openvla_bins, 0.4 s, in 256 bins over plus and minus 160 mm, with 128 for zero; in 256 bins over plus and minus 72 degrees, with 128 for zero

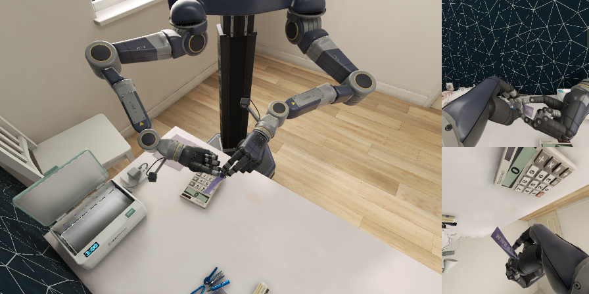R -5 84 696, 77 30 -56, 52 22 83, 10, tips 13 29 124, 15 62 126, 6 45 64, -10 43 57, -22 41 52. L 19 63 682, -65 71 26, 10 -26 96, 9, tips 15 -34 124, 24 -57 125, 6 -60 125, -10 -41 61, -21 -40 55. Camera 753, -2 -64 -77

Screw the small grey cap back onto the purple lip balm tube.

128 128 128 128 128 128 51 129 125 128 128 134 128 128 127 133 128 127 132 129 126 132 128 128 128 128 128 128 0 128 128 128 128 128 128 128 128 128 128 128 128 128 128 128
